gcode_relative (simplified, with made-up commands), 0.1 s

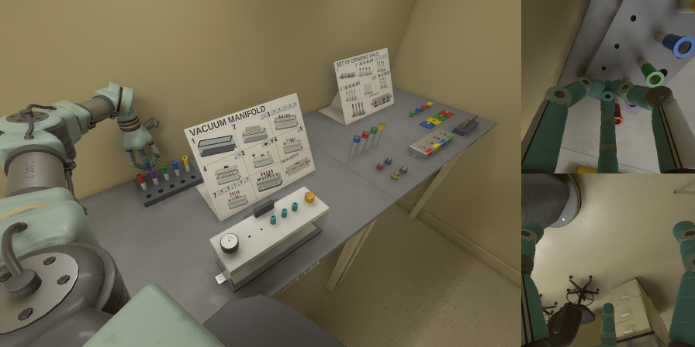R 334 -428 442, 0 0 -100, 14 -99 0, 142, tips 0 -84 145, 73 42 146, -72 42 146. L 369 728 89, 0 0 -100, 65 -76 1, 10, tips 0 12 146, 11 -6 146, -11 -7 146. Base. Head 35 42. Camera 93 50 612, 60 43 -68, 58 -82 0

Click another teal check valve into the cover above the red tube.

T1 G91 G1 X-0.4 Y-0.2 Z0.0
T2 G91 G1 X-8.5 Y-17.5 Z11.9 A0.0 B0.0 C-1.9 S0.0
